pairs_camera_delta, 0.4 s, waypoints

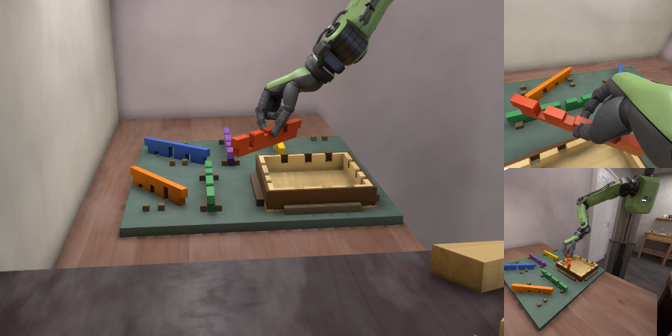R 42 -77 1364, -25 97 -3, -81 -19 56, 0, tips 23 38 126, 23 62 124, 6 43 74, -10 41 66. Base. Camera 483, -1 -95 -30

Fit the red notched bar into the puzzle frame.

position x=+40 y=+22 z=-4 rotation rx=-0.6 ry=-22.2 rz=-14.1 grip=-1 thumb thumb_x=+1 thumb_y=+13 thumb_z=-4 index index_x=-2 index_y=-10 index_z=-4 middle middle_x=+0 middle_y=+0 middle_z=-1 ring ring_x=+0 ring_y=+0 ring_z=+0 | base forward=+0 left=+0 turn_left=+0.1
